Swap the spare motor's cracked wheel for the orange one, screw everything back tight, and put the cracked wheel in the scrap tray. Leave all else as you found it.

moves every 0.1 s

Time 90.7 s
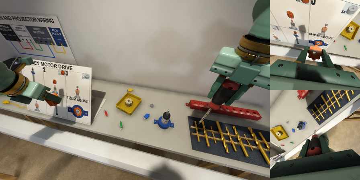C544 R560557298499600500576500435032e618507257 L417584323512591539596500471044e361539248

B499480503
B499487502
B500494501
hold
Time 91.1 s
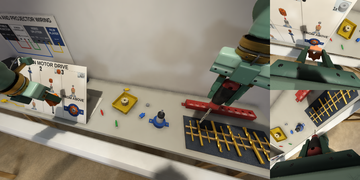C544 R560557298499600500576500435032e618507257 L417584323512591539596500471044e361539248

hold
hold
hold
L522500505500504500500
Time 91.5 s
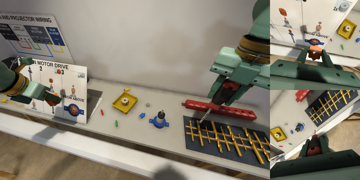C544 R560557298500600500576500435032e619507257 L417585323512591539596500471044e362539248

L543501510500508500500
L552502510500510500500
L552502506500510500500
L552502502501510499500
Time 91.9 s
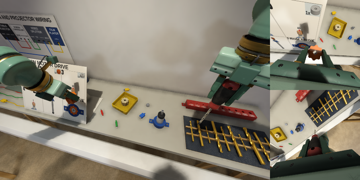C544 R560557298500600500576500435032e619507256 L437586326517591537591500458044e367542267

L553502500501511499500
L552502499500511500500e524503542
L552503498500510500500
L552503497500510499500
